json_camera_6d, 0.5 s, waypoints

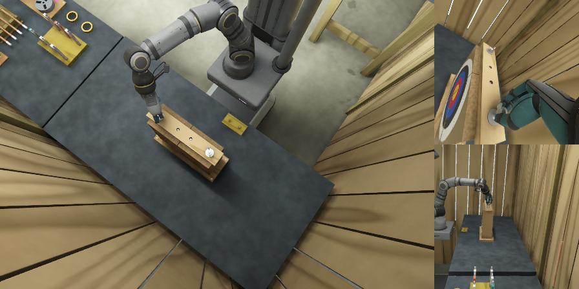R -201 -106 987, -3 24 97, 23 95 -22, 11, tips 12 24 104, 19 46 105, 3 49 105. Base. Camera 1296, 0 -19 -98
{"arm": {"position": [-0.201, -0.106, 0.987], "rotation": [0.973, -0.219, 0.079, 0.231, 0.947, -0.225], "gripper": 0.011, "thumb": [0.012, 0.024, 0.104], "index": [0.019, 0.046, 0.105], "middle": [0.003, 0.049, 0.105]}, "base": [0.000, 0.000, 0.000]}

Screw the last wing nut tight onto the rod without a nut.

{"arm": {"position": [-0.203, -0.106, 0.988], "rotation": [0.973, -0.221, 0.070, 0.231, 0.949, -0.213], "gripper": 0.000, "thumb": [0.014, 0.035, 0.101], "index": [0.018, 0.039, 0.102], "middle": [0.004, 0.044, 0.103]}, "base": [0.000, -0.001, 0.000]}
